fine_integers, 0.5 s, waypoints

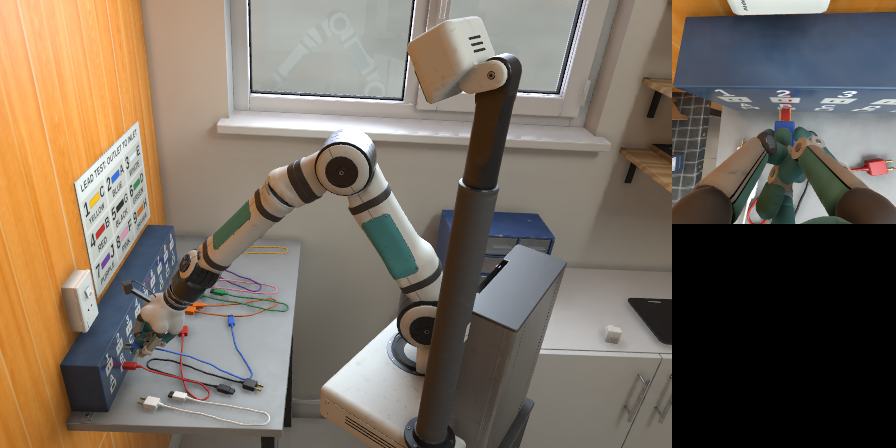R 599 323 101, 44 41 -80, -15 -85 -51, 17, tips 0 24 108, -22 9 82, 13 11 145, 4 -7 129, -16 -6 145. Base. Camera -285 825 944, 51 -71 -48, -80 -60 5
59899,32300,10053,-25644,3545,-5406,1715,0,2382,10788,-2235,924,8174,1330,1150,14500,403,-729,12906,-1590,-621,14487,0,0,0

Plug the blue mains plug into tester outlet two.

60900,33128,10056,-25620,3541,-5439,1634,0,2817,10036,-1953,691,9357,-407,-205,13217,901,-1176,12192,322,349,13186,-14,-12,-1
